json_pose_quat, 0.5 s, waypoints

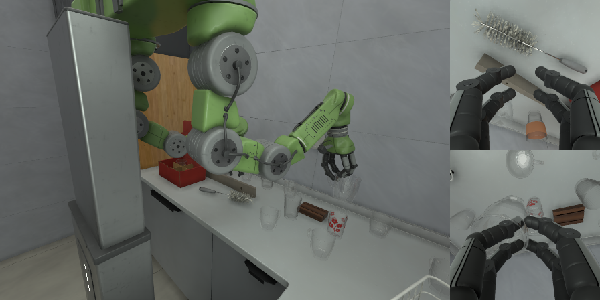R 533 -339 289, 18 -13 -98, 26 96 -8, 0, tips 18 -8 145, 18 7 146, -18 5 146, -18 -9 145. L 515 129 162, 14 17 -97, -66 75 3, 25, tips 18 21 147, 18 -21 147, -18 -21 147, -18 21 146. Base. Camera -225 -524 554, 68 68 -27, 71 -70 4
{"right": {"position": [0.533, -0.339, 0.289], "rotation": [0.097, 0.126, 0.986, -0.055], "gripper": 0.000, "thumb": [0.018, -0.008, 0.145], "index": [0.018, 0.007, 0.146], "middle": [-0.018, 0.005, 0.146], "ring": [-0.018, -0.009, 0.145]}, "left": {"position": [0.515, 0.129, 0.162], "rotation": [0.098, -0.350, 0.930, 0.054], "gripper": 0.025, "thumb": [0.018, 0.021, 0.147], "index": [0.018, -0.021, 0.147], "middle": [-0.018, -0.021, 0.147], "ring": [-0.018, 0.021, 0.146]}, "base": [0.000, 0.000, 0.000]}

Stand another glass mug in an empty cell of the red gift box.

{"right": {"position": [0.533, -0.339, 0.290], "rotation": [0.097, 0.126, 0.986, -0.057], "thumb": [0.019, 0.020, 0.126], "index": [0.015, -0.024, 0.128], "middle": [-0.020, -0.027, 0.125], "ring": [-0.020, 0.026, 0.121]}, "left": {"position": [0.497, -0.075, 0.154], "rotation": [0.087, -0.486, 0.868, 0.056], "gripper": 0.026}}
